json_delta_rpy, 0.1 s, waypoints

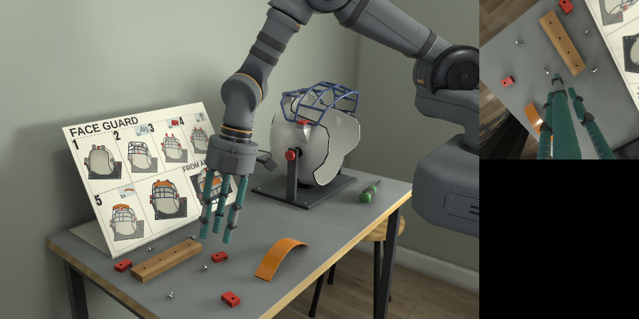R 511 222 66, 8 21 -97, 98 15 11, 40. Camera -15 760 472, 62 -72 -31, -76 -65 0

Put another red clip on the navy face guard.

{"arm": {"position": {"x": 0.0, "y": -0.1, "z": -8.0}, "rotation": {"roll": 0.2, "pitch": -0.3, "yaw": 0.1}}}
